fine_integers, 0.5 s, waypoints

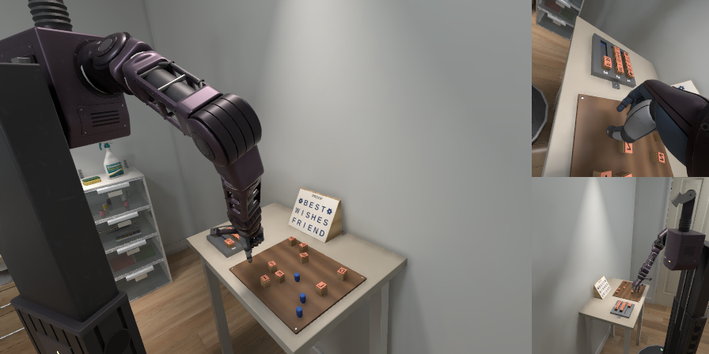R 204 -302 56, 0 0 -100, 89 45 0, 17, tips 13 19 104, 13 60 105, 5 36 62, -8 34 55, -18 33 50. Base. Camera -355 -658 491, 85 42 -30, 41 -91 -11
20360,-30155,5598,16466,26733,-61,1674,1261,1877,10430,1284,5991,10535,514,3632,6208,-808,3397,5550,-1775,3252,4985,0,0,0

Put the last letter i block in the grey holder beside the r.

15994,-36511,4222,9801,29876,-43,1684,1275,1951,10433,1273,5904,10528,511,3644,6231,-884,3402,5566,-1753,3253,4976,13,-21,5
